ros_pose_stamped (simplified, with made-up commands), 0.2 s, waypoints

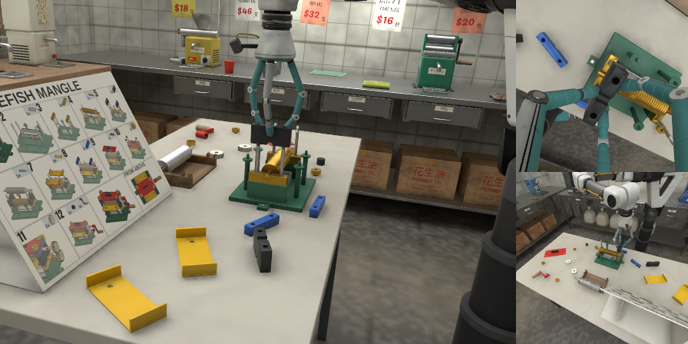R 359 -353 175, -2 1 -100, -50 -87 0, 31, tips 0 -9 200, 23 15 199, -23 15 199. Base. Camera 628 553 413, -25 -91 -34, -97 24 6
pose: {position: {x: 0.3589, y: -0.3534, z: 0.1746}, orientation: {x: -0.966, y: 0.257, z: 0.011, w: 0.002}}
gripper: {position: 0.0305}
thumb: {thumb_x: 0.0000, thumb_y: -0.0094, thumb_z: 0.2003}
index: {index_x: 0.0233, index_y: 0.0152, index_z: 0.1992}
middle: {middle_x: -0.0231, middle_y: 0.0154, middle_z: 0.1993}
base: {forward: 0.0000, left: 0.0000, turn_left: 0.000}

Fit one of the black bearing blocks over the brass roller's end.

pose: {position: {x: 0.3614, y: -0.3525, z: 0.1652}, orientation: {x: -0.966, y: 0.257, z: 0.026, w: -0.008}}
gripper: {position: 0.0156}
thumb: {thumb_x: 0.0000, thumb_y: 0.0169, thumb_z: 0.1893}
index: {index_x: 0.0196, index_y: -0.0045, index_z: 0.1952}
middle: {middle_x: -0.0205, middle_y: -0.0036, middle_z: 0.1957}
